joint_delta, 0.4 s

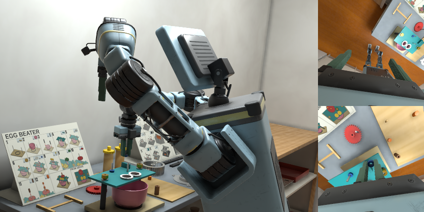R joints 126 55 -109 102 98 -83 82, 490 -314 1014, 0 -1 -100, -61 -80 0, 18. L joints 152 31 -90 87 -52 112 -116, 406 161 1332, 0 0 -100, 0 -100 0, 110. Torso joints 463. Base. Camera -104 1510 1544, 24 -96 -16, -96 -26 9

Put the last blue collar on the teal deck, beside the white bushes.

R518456521594520497480483 L498500499501499498500500 T501 B500500500
